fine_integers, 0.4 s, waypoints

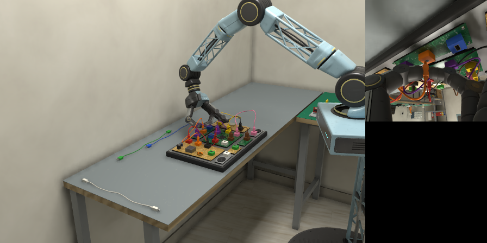R 676 -192 65, -30 43 -85, -89 -46 8, 4, tips 0 -16 157, 30 123 158, 0 12 160, -30 115 165. Base. Camera 443 1474 739, 18 -92 -36, -98 -19 -3
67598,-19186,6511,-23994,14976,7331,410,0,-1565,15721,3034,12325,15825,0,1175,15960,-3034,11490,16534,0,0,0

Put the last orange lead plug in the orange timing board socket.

67230,-19354,6139,-23991,14972,7327,0,0,579,14248,3034,12736,15405,0,-2155,13358,-3034,11748,16320,-1,-2,1
